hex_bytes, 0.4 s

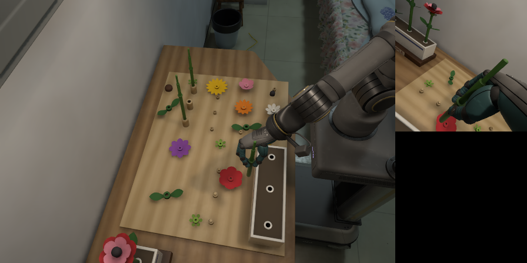R 86 652 309, -4 96 -26, -99 1 16, 6, tips 13 27 104, 18 46 105, 3 47 106. Base. Camera 878, -6 85 53, 100 7 0

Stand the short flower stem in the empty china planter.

BE065792D8777DD607F88800800800800800800800800800800800800
